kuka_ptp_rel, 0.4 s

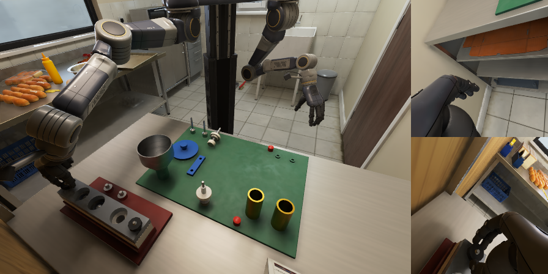R joints 49 89 -122 27 83 -85 109, 478 -654 920, 1 0 -100, -61 -79 0, 22, tips 13 30 124, 24 68 125, 6 66 124, -10 42 56, -22 40 52. L joints 18 -23 9 130 18 -78 -25, 302 270 832, -9 0 -100, -100 0 9, 96, tips 15 12 123, 21 -106 124, 4 -106 125, -13 -107 122, -28 -104 102. Torso joints 591. Base. Camera 898 -341 1321, -76 17 -63, 26 96 -6

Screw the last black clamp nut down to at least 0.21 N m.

R: PTP_REL {A1 -1.63, A2 -0.99, A3 0.38, A4 -3.66, A5 0.21, A6 -1.46, A7 0.50}
R: GRIP(28.0)
R: SET_thumb({thumb_x -3.2, thumb_y -16.2, thumb_z 4.1})
R: SET_index({index_x 0.6, index_y 5.0, index_z 0.8})
R: SET_middle({middle_x -0.1, middle_y 5.0, middle_z 1.1})
R: SET_ring({ring_x 0.9, ring_y -0.9, ring_z 0.9})
R: SET_little({little_x -0.4, little_y -1.0, little_z 0.8})
L: PTP_REL {A1 0.00, A2 0.08, A3 0.03, A4 -0.06, A5 0.02, A6 -0.05, A7 -0.02}
